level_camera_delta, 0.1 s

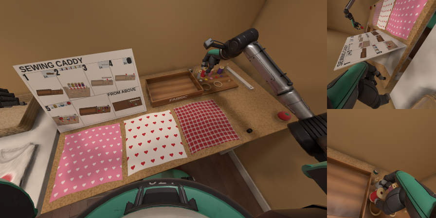R 222 353 493, -9 100 3, -3 -3 100, 21, tips 16 29 124, 24 65 125, 7 64 125, -10 43 56, -22 42 51. L -619 368 275, -11 85 52, -98 -1 -20, 24, tips 15 -19 124, 16 -74 125, 6 -43 75, -10 -40 66, -22 -39 60. Base. Camera 1297, 0 82 57, 100 0 0

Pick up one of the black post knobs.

R500500500500500500485t501510497i499495499m500496498r500500500l500500500 L502507521502500501499t500500500i500500500m500500500r500500500l501500500 B500500500
